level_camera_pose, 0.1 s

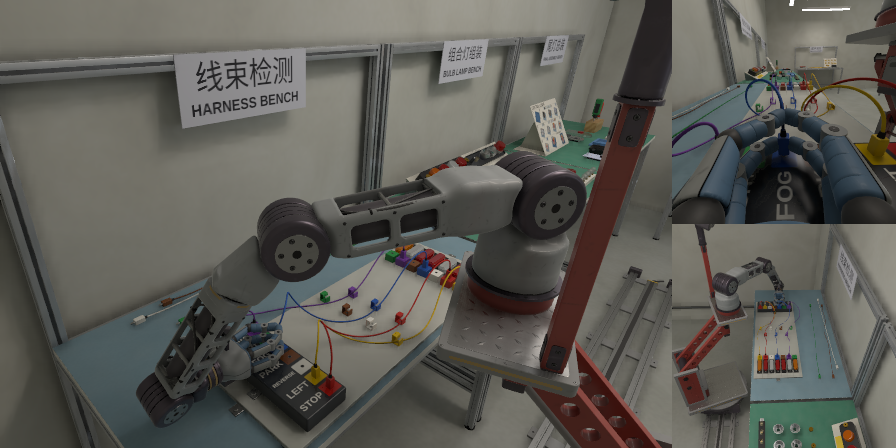R -112 641 748, 68 4 73, 73 -1 -68, 0, tips 19 -4 144, 18 5 146, -18 10 145, -18 -12 146. Base. Camera 1527, 1 44 90, 100 -3 0
R472660437568504573573499432000t500500500i500500500m500500500r500500500 B500500500

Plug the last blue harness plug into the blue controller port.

R472661437568505573573500432000t500537467i500449444m500448449r500555447
